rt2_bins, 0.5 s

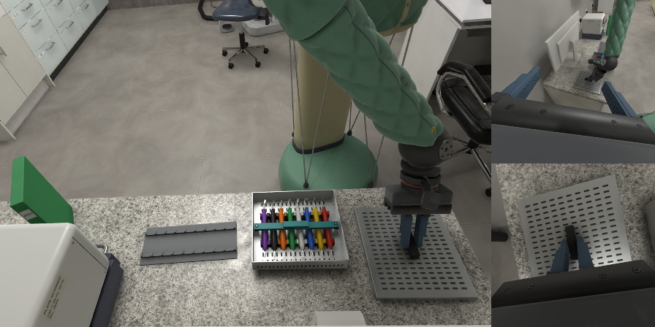R 751 -271 32, 47 -16 -87, -31 -95 0, 15. L 809 68 444, 10 -92 -37, -95 2 -31, 110. Base. Camera 955 -644 643, -65 13 -75, 28 96 -8

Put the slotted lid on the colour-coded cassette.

0 127 126 171 129 128 119 254 128 127 128 128 128 128 0 128 128 128
